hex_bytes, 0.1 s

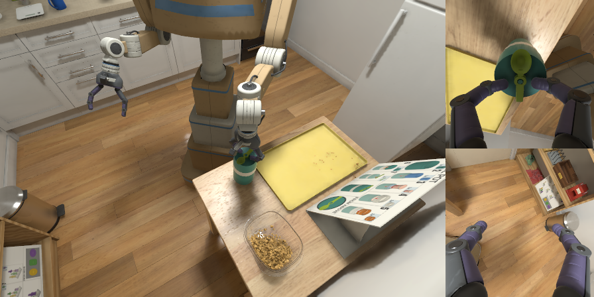R -476 589 614, -27 78 -56, -95 -31 3, 106, tips 0 -62 146, 0 61 147. L 74 647 424, 5 100 5, -81 1 59, 32, tips 0 25 131, 0 -24 131. Base. Camera 805, -2 82 58, 100 2 0

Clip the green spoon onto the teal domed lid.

8008008008008008002888008008008008008007FC7FB7D5800800800AB780084181980079B847800800800
